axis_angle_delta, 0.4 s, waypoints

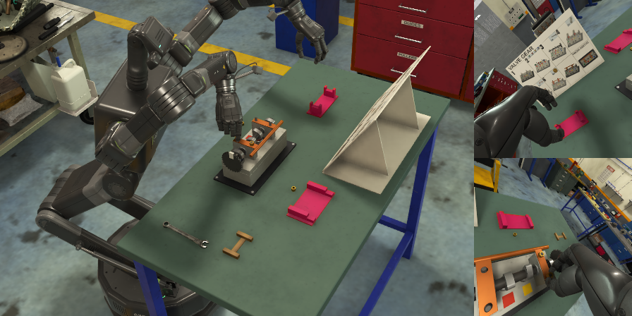R 398 -66 990, 1 -1 -100, 35 -94 1, 1, tips 14 35 124, 16 58 125, 7 45 63, -10 42 56, -22 42 51. L 567 285 1063, 0 0 -100, -93 37 0, 46, tips 14 -16 125, 24 -76 125, 6 -77 125, -10 -40 66, -21 -39 59. Camera 797 -1372 2119, -22 71 -67, 97 23 -7

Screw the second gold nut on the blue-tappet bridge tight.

right position: 0.0 0.1 0.0; rotation: 0.00 0.01 -1.00 46.7; gripper: 0.0; thumb: 0.4 1.5 -0.5; index: 0.2 -1.1 -0.4; middle: 0.0 0.0 0.0; ring: -0.1 0.1 0.0; little: 0.0 0.0 0.0
left position: 0.1 -0.1 -0.1; rotation: 0.82 0.57 -0.05 0.1; gripper: 4.6; thumb: 0.0 0.0 -0.1; index: 0.0 0.0 0.0; middle: 0.0 0.0 0.0; ring: 0.0 0.0 -0.1; little: 0.0 0.0 0.0
